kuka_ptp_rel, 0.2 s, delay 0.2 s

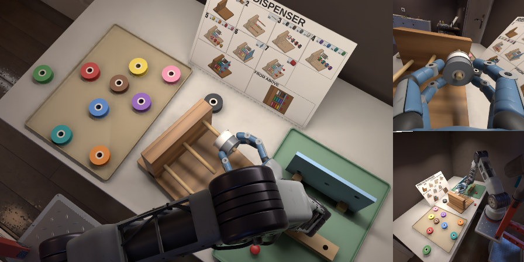R joints 42 49 107 59 94 -80, 752 -116 123, 20 97 -14, 97 -18 18, 49, tips 19 -32 146, 18 33 146, -18 31 146, -18 -31 146. Torso joints 342. Base. Camera 414 -245 1124, 30 22 -93, 57 -82 -1

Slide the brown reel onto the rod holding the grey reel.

PTP_REL {A1 0.97, A2 -1.07, A3 -1.38, A4 -1.88, A5 0.60, A6 1.25}
GRIP(66.5)
